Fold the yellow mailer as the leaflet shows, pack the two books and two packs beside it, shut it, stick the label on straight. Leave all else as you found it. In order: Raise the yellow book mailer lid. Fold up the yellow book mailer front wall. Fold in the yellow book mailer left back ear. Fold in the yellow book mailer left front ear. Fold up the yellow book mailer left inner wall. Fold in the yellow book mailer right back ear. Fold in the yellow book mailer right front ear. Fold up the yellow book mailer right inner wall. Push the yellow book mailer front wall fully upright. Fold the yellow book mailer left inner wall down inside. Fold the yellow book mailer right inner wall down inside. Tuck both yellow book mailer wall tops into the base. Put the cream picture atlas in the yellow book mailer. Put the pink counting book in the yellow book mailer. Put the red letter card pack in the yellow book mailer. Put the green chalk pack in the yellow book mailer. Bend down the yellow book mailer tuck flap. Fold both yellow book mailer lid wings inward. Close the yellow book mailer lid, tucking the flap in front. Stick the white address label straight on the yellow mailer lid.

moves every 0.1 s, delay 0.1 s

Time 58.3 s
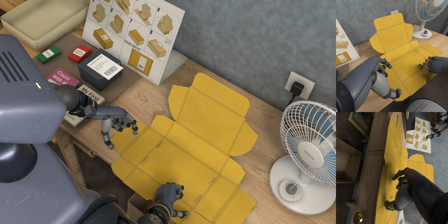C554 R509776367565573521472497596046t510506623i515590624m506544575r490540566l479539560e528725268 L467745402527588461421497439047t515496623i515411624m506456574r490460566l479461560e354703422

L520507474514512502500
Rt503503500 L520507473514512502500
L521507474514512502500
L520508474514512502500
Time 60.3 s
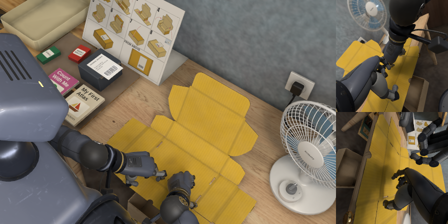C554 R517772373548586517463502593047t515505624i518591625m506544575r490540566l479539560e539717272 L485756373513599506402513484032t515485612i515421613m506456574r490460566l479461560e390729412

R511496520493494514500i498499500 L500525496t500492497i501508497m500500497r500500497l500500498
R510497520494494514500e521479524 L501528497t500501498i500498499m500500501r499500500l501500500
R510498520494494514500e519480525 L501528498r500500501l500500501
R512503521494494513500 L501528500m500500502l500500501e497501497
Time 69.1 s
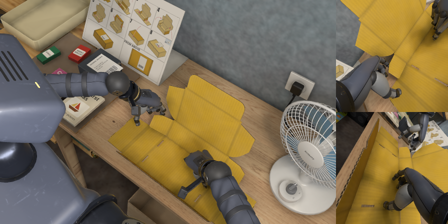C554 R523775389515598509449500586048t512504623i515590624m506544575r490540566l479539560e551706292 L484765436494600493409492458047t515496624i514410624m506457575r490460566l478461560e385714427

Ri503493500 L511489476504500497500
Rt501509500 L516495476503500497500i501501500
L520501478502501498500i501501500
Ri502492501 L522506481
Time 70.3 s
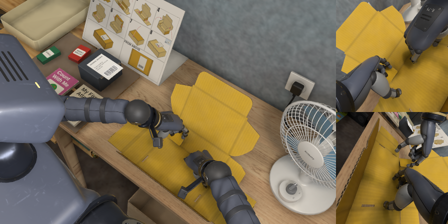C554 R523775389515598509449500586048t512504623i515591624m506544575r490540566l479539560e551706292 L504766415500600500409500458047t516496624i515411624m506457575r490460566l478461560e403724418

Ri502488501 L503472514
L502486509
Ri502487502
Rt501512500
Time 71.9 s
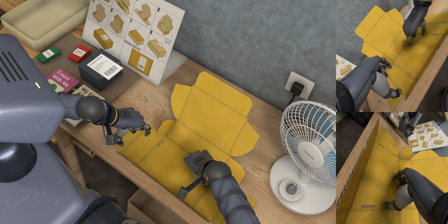C554 R523775389515598509449499586047t512504623i515590624m506544575r490540566l479539560e551706292 L471757410501600500409501458047t516496624i515410624m506457575r490460566l478461560e371717420

L506524498e503508493
L521515508e518510499
L526501515e522506505
L527493515t497500500e525504507
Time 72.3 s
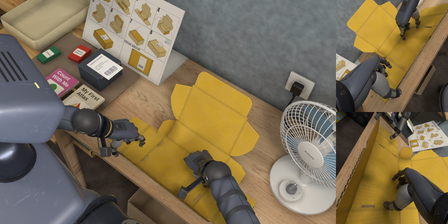C554 R523775389515598509449499586047t512504623i515589624m506544575r490540566l479539560e551706292 L470766408500600500409500458047t516496624i515410624m506457575r490460566l478461560e369719418

Ri502488500 L529491511t497499500e528505506
Rt502512500 L531492504t497498500e530506503
L531495497e531508499
L530499490e530510495
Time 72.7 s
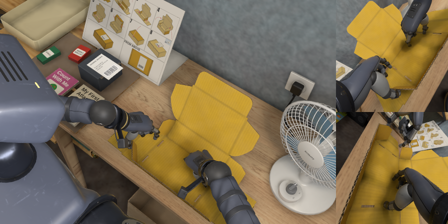C554 R523775389515598509449499586047t512504623i515589624m506544575r490540566l479539560e551706292 L481762412500600500409500458048t512497623i515410624m506457575r490460566l478461560e381721420

L527503485t501497500e528511492
L521508480e522511489
L515511477t503498499
L510511477
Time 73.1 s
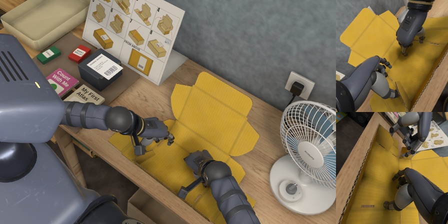C554 R523775389515598509449500586047t512504623i515589624m506544575r490540566l479539560e551706292 L492763406500600500409500458047t511495623i515410624m506457575r490460566l478461560e393725417

L505509478
L508504483t502500500
L518498488
L518486496
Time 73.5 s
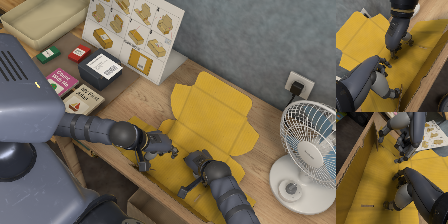C554 R523775389515598509449500586047t512504623i515589624m506544575r490540566l479539560e551706292 L495766396500600500409500458045t513494622i515410624m506457575r490460566l478461560e397729411

Ri502489501 L507470506t501501501
L499471509t501502501
L499486506
hold
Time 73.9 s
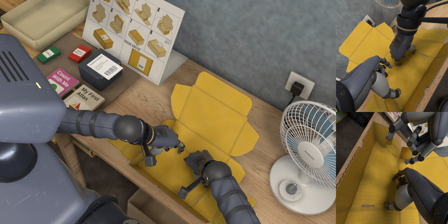C554 R523775389515598509449499586047t512505623i515589624m506544575r490540566l479539560e551706292 L499756396500600500409500458047t514495623i515410624m506457575r490460566l478461560e403728413

hold
hold
hold
hold
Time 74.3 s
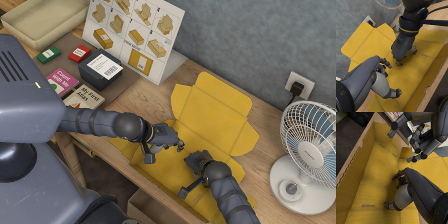C554 R523775389515598510449499586047t512505623i515589624m506544575r490540566l479539560e551706292 L499755396500600500409500458048t515496623i515410624m506457575r490460566l478461560e403728413

hold
L488501519503505499500t500496495i499505492
L474500538505510498500t500495493e457481526
L467500545506511498500t500496493i500504492e449474528
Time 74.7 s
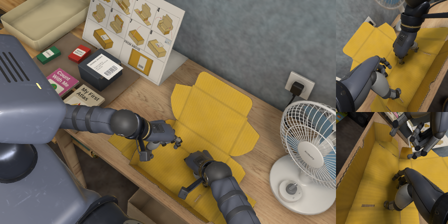C554 R523775389514598509449499586046t512505623i515589624m506544575r490540566l479539560e551706292 L495755402501600503407502463043t515493621i515415619m506457575r490460566l479461560e399726415

L468499545506511497500t500495491i500504493
Ri502490500 L469499543505512497500t500495497i500504500
L469501543505512498500t500488498i501511498m500500497r500500498l500500498
L469503544506511498500t500498499i501501499m500500499r499500500l501500500
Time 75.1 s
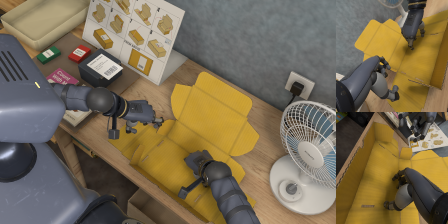C554 R523775389515598510449499586046t512505623i515589624m506544575r490540566l479539560e551706292 L480754421507599511402509481033t515487613i515420614m506457574r490460566l478461560e377714425

L470508542505511498500t500494498i501505497m500500498r500500499l501500499
L475523534504508498500t501491497i501509497m500500497r500500497l501500498
L482539524502505499500t501490497i501510497
L489549515501502500500t500508499i499492500m500500503r500500502l500500502
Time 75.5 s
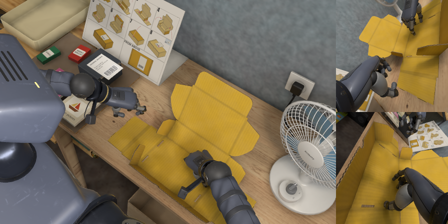C554 R523775389515598509449499586046t511505623i515589624m506544575r490540566l479539560e551706292 L468761437512598517401513495018t515476610i517430610m506456571r490460563l479461557e361701428

Ri502491501 L494549509r500500502l500500502
L498535504500500500500r500500502
L500517502r500500501l500500501
L501508501
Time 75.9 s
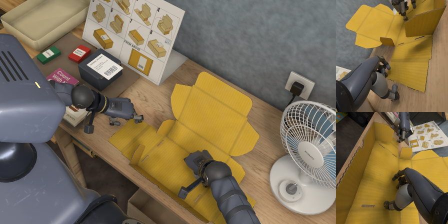C554 R523775389515598510449499586046t512505623i515589624m506544575r490540566l479539560e551706292 L465777440513598518401513497032t515486610i515420611m506456574r490460565l479461559e361705426

L502506500
L504505499
L507505497
L508504496t501501500
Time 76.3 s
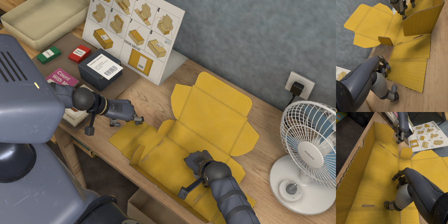C554 R523775389515598510449499586046t511505623i515589624m506544575r490540566l479539560e551706292 L465779439513598518401513497033t514486609i515420611m506456574r490460566l479461560e362706425

L509504495
L508504495t502501501
L508503495t503500501
Ri503491501 L508501496t505499501
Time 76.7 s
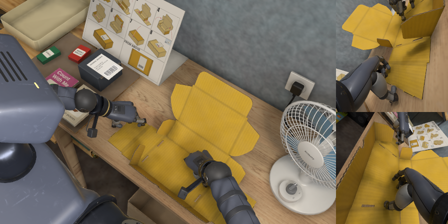C554 R523775389515598510449499586046t511505623i515589624m506544575r490540566l479539560e551706292 L467779438512598519401513497034t511488609i515420611m506456574r490460566l479461560e363708424

L507497497t507499501
L507492497t508498500
L507487497t508497499
Ri502492501 L509480494t508496498
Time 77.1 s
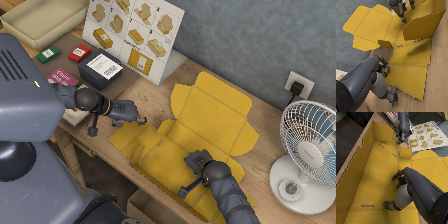C554 R523775390515598510449499586046t512505623i515588624m506544575r490540566l479539560e551706292 L468776438512598519401512497036t512490611i515420611m506456574r490460566l479461560e363708425

L512474492t509495498
Ri502493501 L517471488t509495497
L519473486t509495497e509499506
L514483490t509496497e507500504
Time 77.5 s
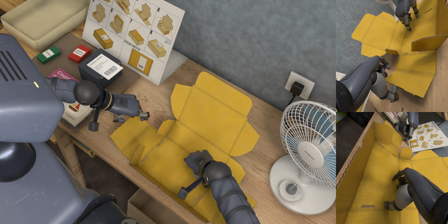C554 R523775389515598510449499586046t511505623i515588624m506544575r490540566l479539560e551706292 L471765435512597519401513497033t515487609i515420611m506456574r490460566l479461560e363706426

hold
L502501499
Ri502493500 Lt502500501
L504500499t501501501
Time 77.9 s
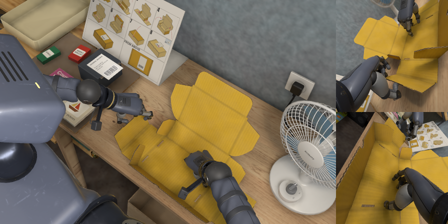C554 R523775389514598510449499586046t511505623i515589624m506544575r490540566l479539560e551706292 L473762433513598518401513497031t520484607i515420611m506456574r490460566l479461560e365705428

L510491493t500501502
L516482487500499500500t499501501
L521480484500496500500t499501501
L524481483499494500500t499500501
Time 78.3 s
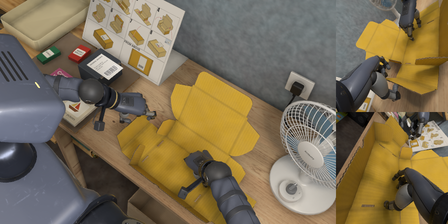C554 R523775389515598509449499586046t512505623i515589624m506544575r490540566l479539560e551706292 L477757429513597518401513496033t518486609i515420611m506456574r490460566l479461560e368707428

L526484483499492500500t499500500
L527488483500491500500
L528492481500490500500
L529496481500489501500t500499500
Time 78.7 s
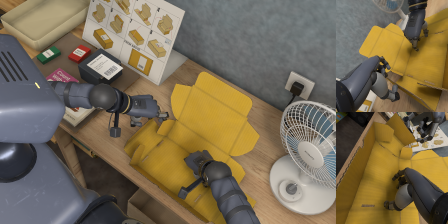C554 R523775389515598509449499586046t512505623i515589624m506544575r490540566l479539560e551706292 L487750421511598519402514484034t516487609i515420611m506456574r490460566l479461560e379714426

L529500481500488501500
L529504481500488500500
L528509481500489500500e536516481
L526512482500490500500
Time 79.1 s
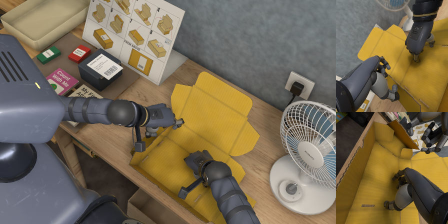C554 R523775389515598509449499586046t512505623i515589624m506544575r490540566l479539560e551706292 L499750412507598520406513467033t515486609i515420611m506456574r490460566l479461560e396724419

L525516484500491500500
L523520485500492500500
L520524486500492500500
Ri502492501 L517526489500493500500t501501500
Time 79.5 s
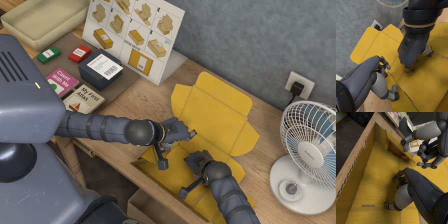C554 R523775389515598509449499586046t512505623i515589624m506544575r490540566l479539560e551706292 L509757405504598521412513455033t515486609i515420611m506456574r490460566l479461560e409729410

L510530495500496500500
L502527501
L496501506500499500500e496499505
L492474509e498494512
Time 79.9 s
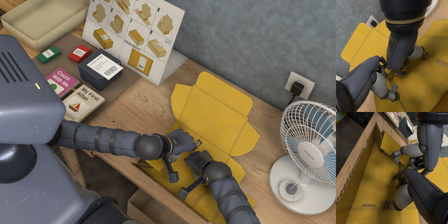C554 R523775389515598510449499586046t511506623i515590624m506544575r490540566l479539560e551706292 L512765402502598521414513450032t516485609i515420611m506456574r490460566l479461560e413732403

L491457512e498492515
Ri502492501 L489453513t500502501e499490516
L486455515e497489517
L484460517t499500500e495489517
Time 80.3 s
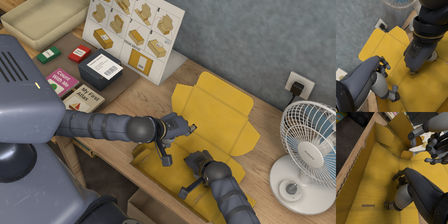C554 R523775389515598510449499586046t512506623i515589624m506544575r490540566l479539560e551706292 L507747406503598521414513450034t516487610i515420611m506456574r490460566l479461560e412729409

L490477511
Ri502492501 L498493505
hold
hold
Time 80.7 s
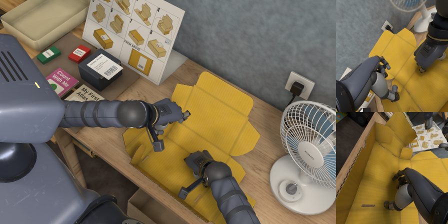C554 R523775389515598510449499586046t511505623i515589624m506544575r490540566l479539560e551706292 L502738410503598521414513450034t515487610i515420611m506456574r490460566l479461560e411726413

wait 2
Lt500500501i500499502m500500501
Lt501504507i501493508m499499511
Lt501512513i503484513m499486535
Lt500519512i506479511m499463546
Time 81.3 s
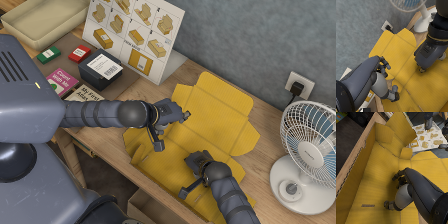C554 R523775389514598510449499586046t511505623i515589624m506544575r490540566l479539560e551706292 L503738410503598521414513450036t515488612i515417615m506457578r490460566l479461560e411726413

Lt498519506i506487505m501443535
Lt500512500m501458513
Lt500505499i503498500m501474501
Li502498499
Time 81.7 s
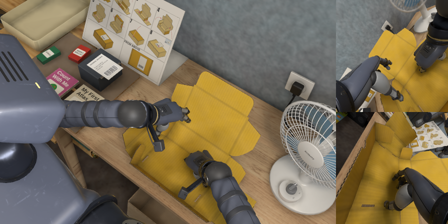C554 R523775389514598510449499586046t511505623i515589624m506544575r490540566l479539560e551706292 L503738410503598521414513450095t515511623i522396625m506404626r490460566l479461560e411726413

hold
hold
R501516496i502492500 L501501502500501501500t500498501i500499500m500501500
R501511495 L500502501498507502500t500487501i500507500m500509500
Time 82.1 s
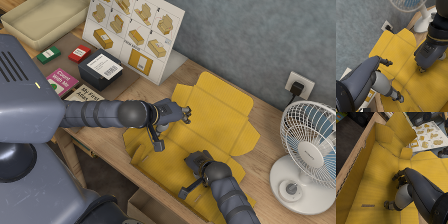C554 R523775389514598510449499586046t511505623i515589624m506544575r490540566l479539560e551706292 L503738410503598521414513450096t515512623i523398626m506394625r490460566l479461560e411726413

R501505494 L498502500497513503500t500485501i500509500m500512500
R499499493 L496501499496515504500i500510499m500512500
R498493494 L495500498496516504500i500509499m500512500
R499488495t502495500i501498500 L495500497496516504500i500511500m500512500
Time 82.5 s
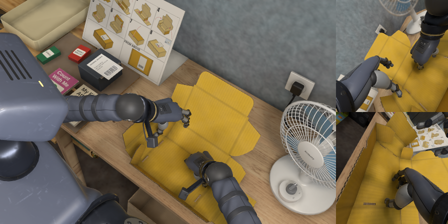C554 R523775388514599508449500586035t513514623i516584624m506544575r490540566l479539560e552705291 L502739409501598517407508464075t515498626i523408626m506406625r490460566l479461560e408724417

R499486496t502490500i499505500 L495501497496516505500t500498498i500506500m500511500
R499487496t501490500i498507500 L496501498495516505500t500490500i500505500m500505500
R498487496t499494500i498506500 L496501498495516504500t500496500
R498487497 L495501498496516504500t501484499i500510499m500508498r500499498l500499498
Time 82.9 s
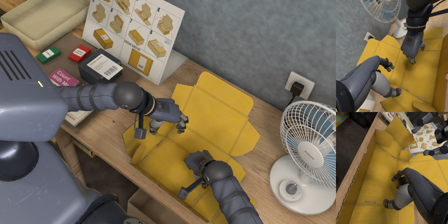C554 R523769386514599508449501586043t515507623i516586624m506544575r490540566l479539560e553703288 L499739408498599511401499488058t515492624i523418625m506419625r490460566l479461560e405720422

R499486497 L495501498496515504500t500497500i500502500m500501500r500499500l500499500
R498486496 L495504497496515504500t500488499i500505500m500505499r500500499l500500499
R498486496 L496508497496516504500t499503500i500496501m500497501r500500501l500501501
R499487496 L498520497496514504500
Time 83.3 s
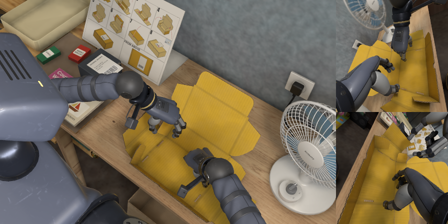C554 R522763384514599508449501586047t514504623i515589624m506544575r490540566l479539560e554701287 L497740407494600506401493512043t516482624i523424625m506423625r490459565l478460559e404717425

R499487496 L499534496497511503500r500500501
R498487496 L501543496498506502500
R498487497 L501547498499502500500
R499487497 L498548501499500497500
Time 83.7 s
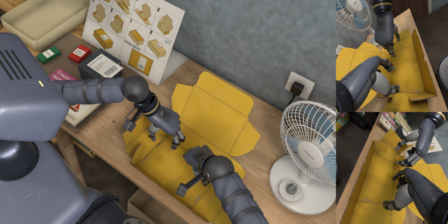C554 R521757382514599508449501586047t514504623i515589624m506544575r490540566l479539560e555698285 L497753405490599503405489529049t515485624i523421626m506421625r490460566l478461560e403719423

R501487497500501500500 L495545503499500495500
R511494497500507502500 L495530503499500495500
R523501499500514503500 L498514501
R529504499499517504500 L500506500
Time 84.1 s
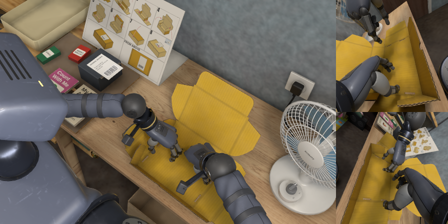C554 R523752381514599507453500588047t514504623i515589624m506544575r490540566l479539560e556696283 L496771406495600501405495529049t515485624i523421626m506421625r490460566l478461560e397724419

R530504499499517504500 L501505499500500499500
R529504500500517503500 L500505500499500498500
R528504500500518503500 L499505500
R528504500500517503500 L499505500500500499500
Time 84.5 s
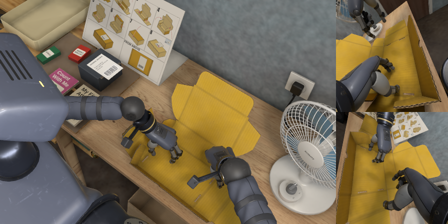C554 R536754381509600503477499597047t514504623i515589624m506544575r490540566l479539560e556695279 L496773406497600501404497529049t515485624i523421626m506421625r490460566l478461560e396724418

R529504499500517503500 L500506500500500499500
R530504499500517504500 L500506500
R530504499499517504500 L499507500500500499500
R530504500499517503500 L499509500i501499500
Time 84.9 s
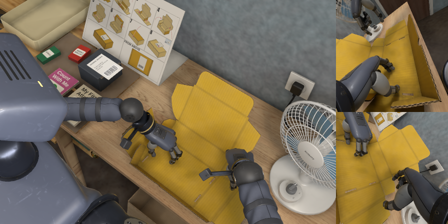C554 R548756380504600502504498600047t514504623i515589624m506544575r490540566l479539560e555696277 L496775406499600500404499529048t515485624i523422626m506421625r490460566l478461560e395725417

R527504500499516503500e501499501 L498511501500500500500i501498500m501499500
R517503500500510502500 Li501497500
L498511500m500498500
L498511500i500497500
